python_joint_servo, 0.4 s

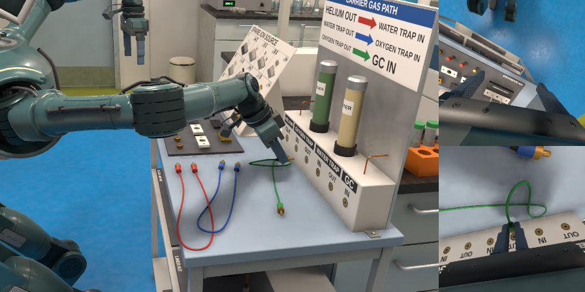R joints 112 53 -115 90 -105 63 -121, 609 -345 55, 53 -15 -84, 28 96 1, 12. L joints 133 44 -110 98 121 -97 50, 430 214 189, 0 0 -100, 0 100 0, 110. Torso joints 280. Base. Camera -19 -1112 512, 46 79 -41, 87 -48 5
right.servo_j([1.951, 0.918, -2.010, 1.578, -1.834, 1.093, -2.108])
right.gripper.move(0.012)
left.servo_j([2.313, 0.771, -1.917, 1.710, 2.107, -1.696, 0.879])
left.gripper.move(0.110)
torso.move(0.280)
base.move(0.000, 0.000, 0.000)

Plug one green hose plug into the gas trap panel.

right.servo_j([1.933, 0.900, -2.005, 1.518, -1.827, 1.071, -2.144])
right.gripper.move(0.000)
